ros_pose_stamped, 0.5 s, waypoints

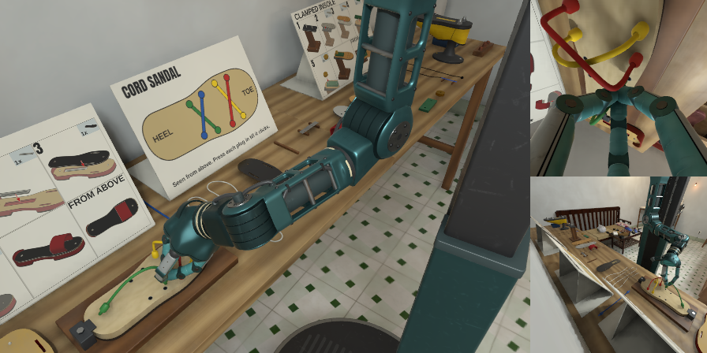R 328 260 86, 44 29 -85, -83 49 -26, 0, tips 0 -8 154, 5 3 154, -7 4 154. Base. Camera -73 564 669, 42 -67 -62, -85 -52 -1
pose: {position: {x: 0.3276, y: 0.2598, z: 0.0855}, orientation: {x: -0.505, y: 0.818, z: 0.010, w: 0.274}}
gripper: {position: 0.0000}
thumb: {thumb_x: 0.0000, thumb_y: -0.0083, thumb_z: 0.1536}
index: {index_x: 0.0053, index_y: 0.0031, index_z: 0.1536}
middle: {middle_x: -0.0074, middle_y: 0.0043, middle_z: 0.1539}
base: {forward: 0.0000, left: 0.0000, turn_left: 0.000}

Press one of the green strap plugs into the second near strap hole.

pose: {position: {x: 0.3244, y: 0.2615, z: 0.0825}, orientation: {x: -0.505, y: 0.818, z: 0.010, w: 0.274}}
thumb: {thumb_x: 0.0000, thumb_y: 0.0000, thumb_z: 0.1495}
index: {index_x: -0.0041, index_y: -0.0022, index_z: 0.1483}
middle: {middle_x: 0.0020, middle_y: -0.0010, middle_z: 0.1488}
base: {forward: -0.0002, left: 0.0000, turn_left: 0.000}
